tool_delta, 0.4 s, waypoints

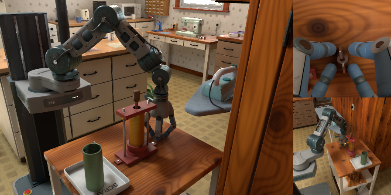R 63 545 876, 0 100 0, 99 0 -16, 35, tips 0 -27 157, 28 0 157, 0 27 157, -27 0 157. Camera 564, 1 40 92, 100 -2 0

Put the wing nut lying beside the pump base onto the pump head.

R500500500500500500486t500508500i493500500m500492500r508500500
